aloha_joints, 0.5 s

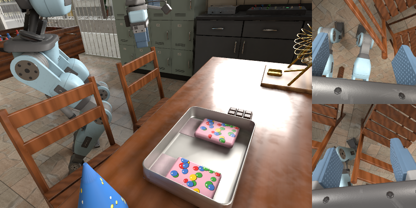R joints -14 105 -15 118 86 -54 47, 418 -558 229, 9 -2 -100, -30 -95 0, 71. L joints 81 6 -81 82 80 -96 75, 589 -72 320, 0 0 -100, 0 -100 0, 94. Torso joints 362. Camera 284 -1269 381, 20 84 -50, 96 -26 -6
[1.412, 0.099, -1.421, 1.425, 1.394, -1.678, 1.306, 1.00, -0.238, 1.840, -0.264, 2.056, 1.503, -0.936, 0.827, 0.76, 0.362]

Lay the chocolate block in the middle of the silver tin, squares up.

[1.413, 0.099, -1.421, 1.425, 1.396, -1.679, 1.306, 1.00, -0.659, 1.859, 0.155, 1.717, 1.622, -0.923, 0.785, 0.72, 0.360]
